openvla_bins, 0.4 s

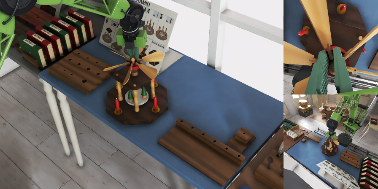R -28 -144 1571, 9 66 74, 97 12 -22, 12. Base. Camera 1950, -6 -73 -68

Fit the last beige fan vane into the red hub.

131 81 116 128 128 128 29 128 128 128
